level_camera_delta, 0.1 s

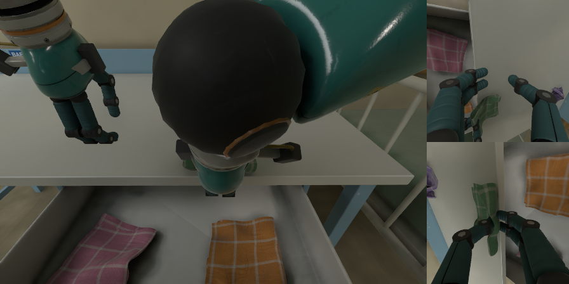R 10 219 238, 2 80 60, 0 60 -80, 0, tips 0 -10 147, 12 5 147, -12 4 147. L -176 155 288, 0 92 39, 0 -39 92, 35, tips 0 27 146, 12 -25 147, -12 -25 146. Base. Head 0 34. Camera 1057, 0 56 83, 100 0 0

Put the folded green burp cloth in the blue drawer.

R499487492497500499500t500519491i500488494m500486494 L500500500500500500501t500499500i500501500m500500500
